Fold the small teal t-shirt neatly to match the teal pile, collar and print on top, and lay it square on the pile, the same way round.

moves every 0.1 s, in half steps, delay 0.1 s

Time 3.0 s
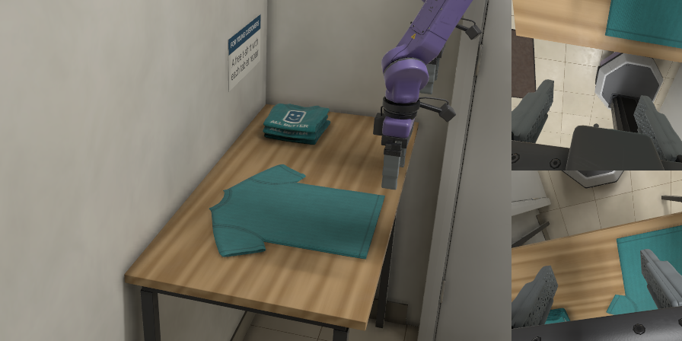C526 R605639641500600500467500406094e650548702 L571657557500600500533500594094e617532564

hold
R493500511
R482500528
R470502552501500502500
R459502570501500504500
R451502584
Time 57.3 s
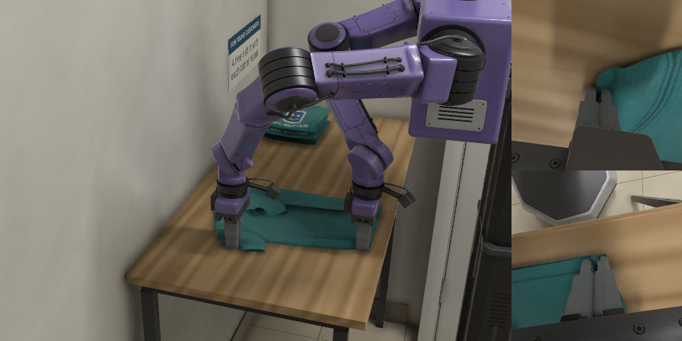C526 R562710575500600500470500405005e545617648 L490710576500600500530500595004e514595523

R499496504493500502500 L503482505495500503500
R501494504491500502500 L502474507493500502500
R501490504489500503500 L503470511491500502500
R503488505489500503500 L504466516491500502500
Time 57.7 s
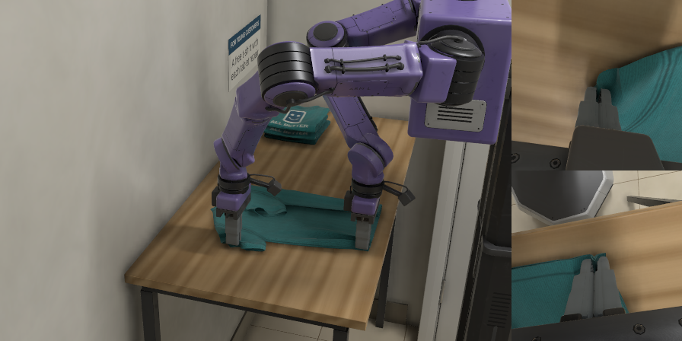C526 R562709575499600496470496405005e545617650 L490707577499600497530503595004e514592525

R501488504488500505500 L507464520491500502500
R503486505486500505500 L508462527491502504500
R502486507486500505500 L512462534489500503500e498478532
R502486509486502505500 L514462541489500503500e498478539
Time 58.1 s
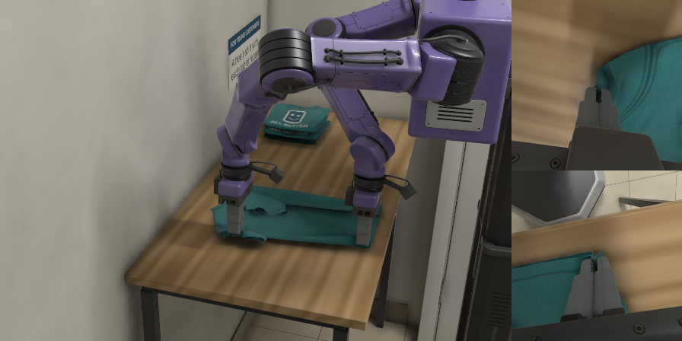C526 R562707576497599490470490405005e544616653 L491702580497600493530507595004e514588527

R503486511484500504500 L517462548489500503500
R503488513484500504500 L519464554489502503500
R504488516484500504500 L521466563487502503500
R506488516484500506500 L524470568487500503500
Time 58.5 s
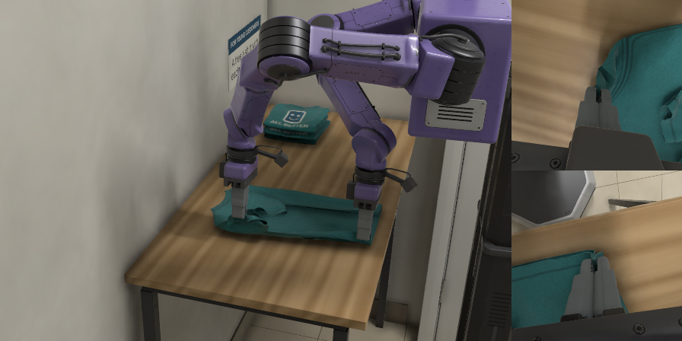C526 R563705578495598482470481406005e544615660 L494696588495599486530514594004e514584537

R506488518482500506500 L524476574486500505500
R506490518482500506500 L526480577486500505500e509498583
R506492518482500506500 L527486579486500505500
R506494516482500506500 L527492579486500505500
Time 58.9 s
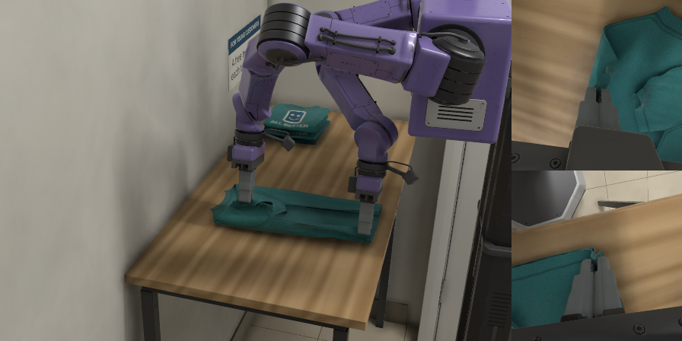C526 R563704580492596474471473408005e545615666 L497692598494598480530521593004e515583546

R506498516482500506500 L526500577488500505500
R506500516482500506500 L524506576488500505500
R506502516484500504500 L523512570489500503500e523534580
R504502516484500504500 L522516566489500503500e524540574
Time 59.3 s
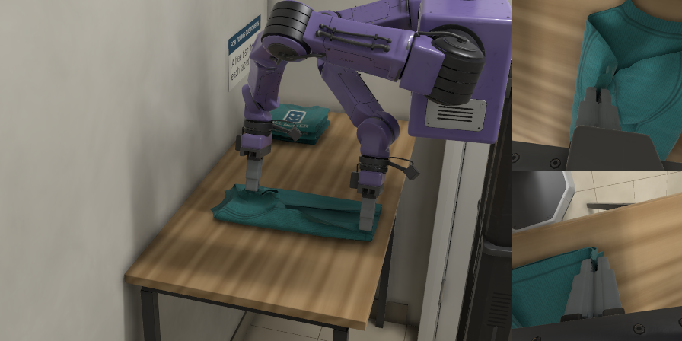C526 R564703583489593465472463411005e546616673 L501692610491596474529528592004e517584560

R503504513484500504500e526528550 L520520559489502503500
R503506511484500504500e533538554 L519524553489500503500
R504508509484500506500e538542553 L515528545488502505500
R504510509484502504500e539542549 L515530539491500504500e525552548
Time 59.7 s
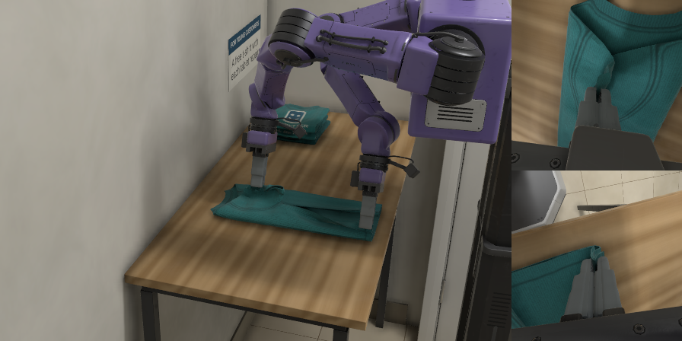C526 R565704585487590458473456415004e550620681 L504695619490594468529534590004e521591571

R502510507486502505500e538540543 L510532532491500504500e522556537
R502510507488500505500e539538539 L508532525491500504500e520556528
R501510502488500505500e539534535 L504532517491500504500e519554523
R501510502489500503500e537532532 L503530511e518550519
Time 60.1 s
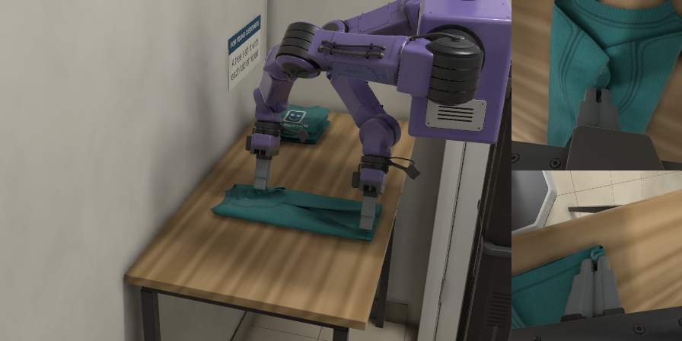C526 R565705586484586451474448418004e557627689 L506701624488592462528540587004e526601578

R501510502489500503500e536530528 L504528507493500502500e515544512
R499510502e533528525 L503524505493500502500e512538509
R499506502493500502500e525520517 L501516502
Re516512510
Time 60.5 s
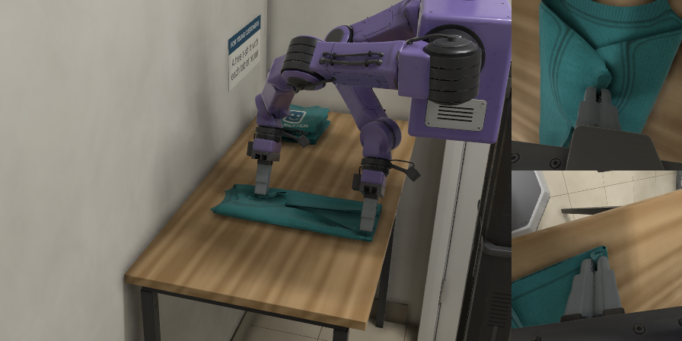C526 R565707586483583447475444421004e561631692 L506704625487591460528542586003e527606580

hold
R501500498500500500500
hold
hold
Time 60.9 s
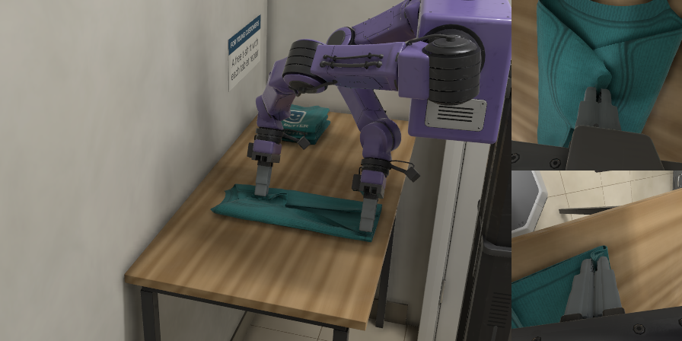C526 R565707586483582446475443422004e563632694 L506705625487590459527543586003e528608580

hold
R500500500500500500507 L500500500500500500510
R500498500500500500517 L500498500500500500518e497506495
Le497506495
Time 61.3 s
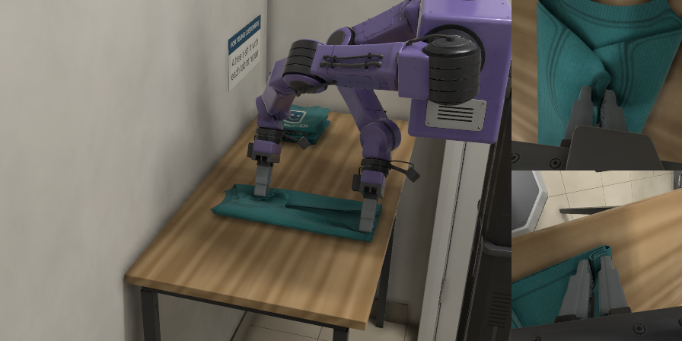C526 R565707586483583446475444421021e563632693 L506705625487590459527543586021e528608580

R501496502 L500496500
R501496504 L501496502
R502496507 L503496505
R505496514 L505496514
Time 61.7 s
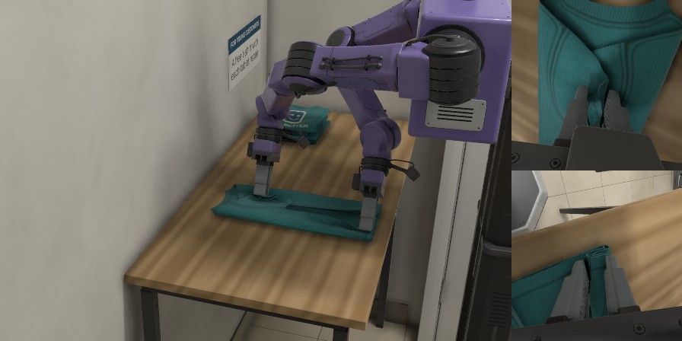C526 R565706586483583446475444421021e563632694 L506705625487590459527543586021e528608580

R509498523 L507498520e511516507
R510498532504500499500 L511498530504500499500e509518504
R513496538509500496500 L511496536511500497500e502514499
R514492543518500494500 L512492540518500494500e494502490
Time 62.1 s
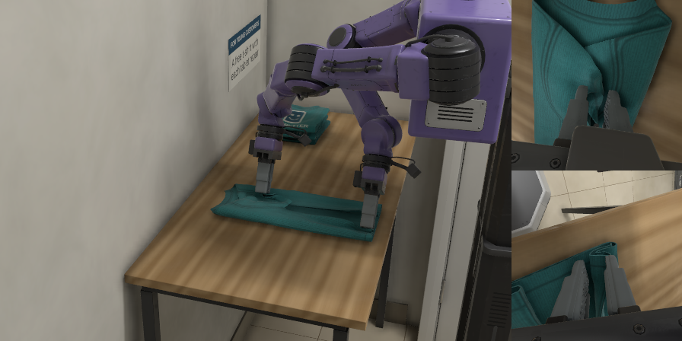C526 R566706590483583447475444421021e564631696 L507704629487591460528542586021e529610581

R514486543525500492504 L512486540525500492504
R514466543534500490500 L512466540532500490500
R512444540538500489505 L513444538536500489509
R511424538540500488500 L511424536540500488500e453440436
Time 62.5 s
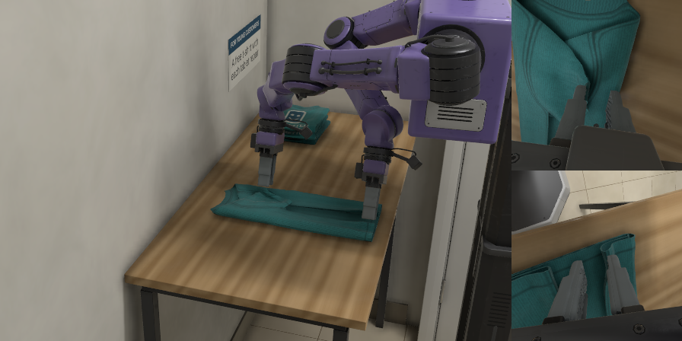C526 R568703596486590458472456415031e562626697 L509701635491595471529530591031e527609579

R512418534541500486505 L510416532540500488505e454446430
R510422525538500487500 L509420523538500487500
R508434517536500489500 L506432516534500488500
R504456509527498492500 L502454507525500492500
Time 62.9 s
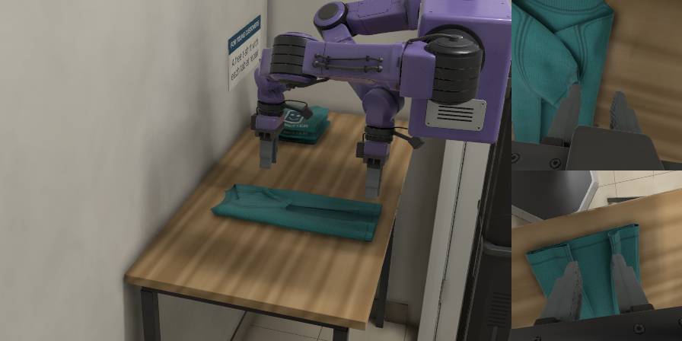C526 R570690602493598479470478407036e552613691 L511688640498600494530507595035e519599567

R501474502
R501490502507500498500
L501498502
hold
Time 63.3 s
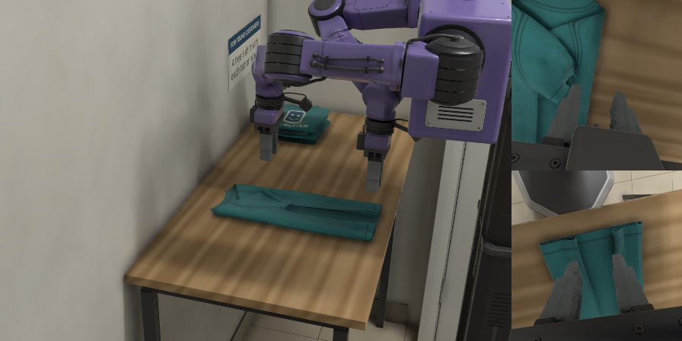C526 R570687602495599486470485406036e549609687 L511685640500600500530500595035e518597563

R500500500
R500500500500498500500 L501500496500502500500
R501498502502494501500 L499498481500506500500
R502498509502488501500 L499498465500514500500
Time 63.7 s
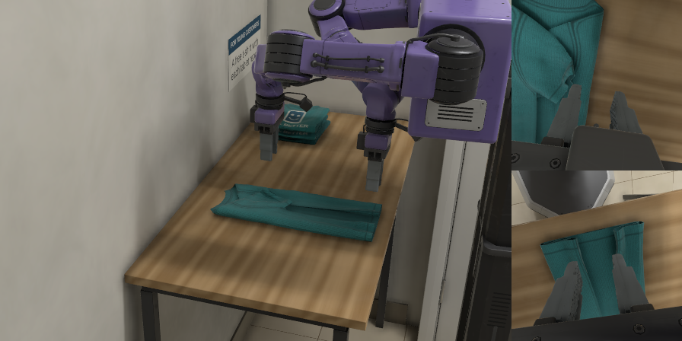C526 R570687602495599486470485406036e549609687 L511685640500600500531500595035e518597563

R505500514502482501500 L499498448500520500500e484494450
R504500516501476502500 L500498438502524501500e481492437
R506502518501472502500 L502498430502526501500e481494431
R506500518501470502500 L503498424502530501500e484492426
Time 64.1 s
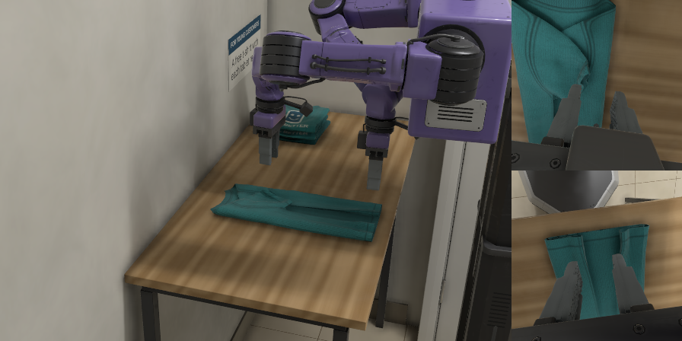C526 R571687604496599486479486403036e550608688 L511685633499600501540500592035e516596557

R507502520503468503500 L506498421500532500500e488492427
R507504522503466503500 L508500420500534500500e491490423
R507504522503462503500 L513502417500536500500e494494420
R507506522503460503500 L518504416500540500500e496496418
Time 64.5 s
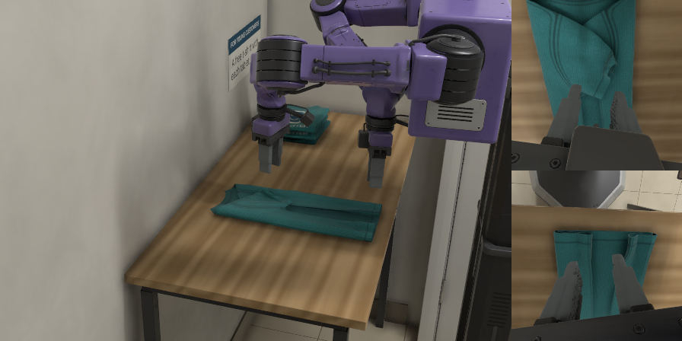C526 R572687607497599487496487401036e551607691 L512685621499600502555499584035e513595545

R507506522503458503500 L522504417500542500500e501502418
R507508522503458503500 L525506418500544500500
R507510522503456503500e508498510 L531510421500544500500
R505512520503456503500e506498510 L536512425500544500500
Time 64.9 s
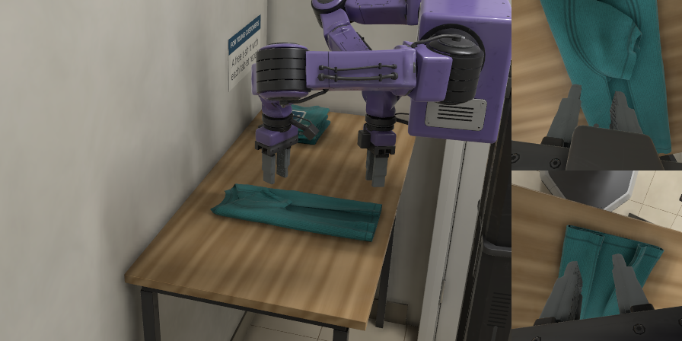C526 R573688611498599488518488402036e552605693 L515686608499600502572499569035e513595532

R505514520503454503500e505498505 L541514430500546500500
R504516517505454503500e500498506 L546516433500546500500
R504518517505454503500 L551518439502546501500
R502518515505454505500 L556522442502546501500
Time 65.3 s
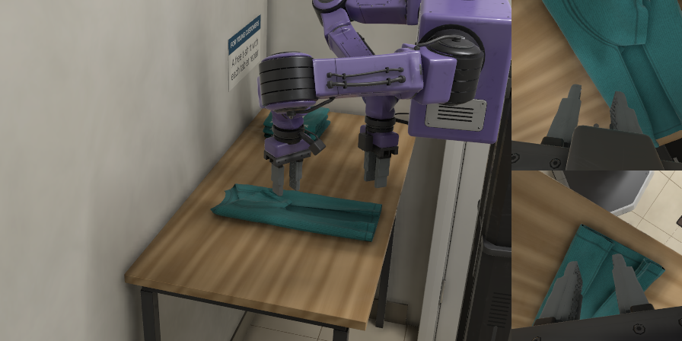C526 R574691614499599490544491411036e553605694 L522688596500600503588499547035e515596519

R503520513503454505500 L561524450502546501500
R501520511503454505500 L565526457499546502503
R501522511503454503500 L568526462499546502500e508518475
R500524508503454503500 L570528469499546502500
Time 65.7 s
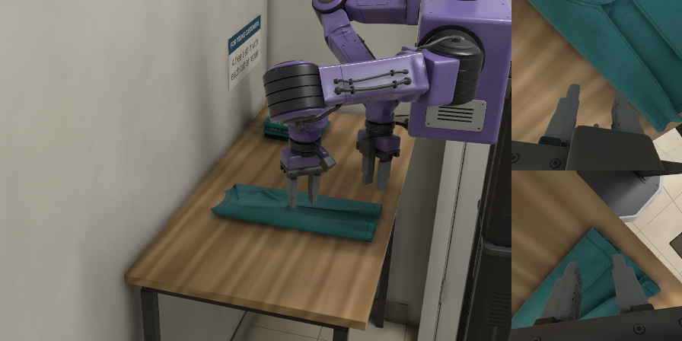C526 R574694616499600491562494422036e552605694 L530691589500600504596499528038e517597515

R500524508503456503500e497506489 L573528473502544501500
R498526506503458503500e497510489 L573530480502542501500
R499524504503460503500e495510486 L576530485502540501500
R497524503503462503500e494508484 L575530490500538500500
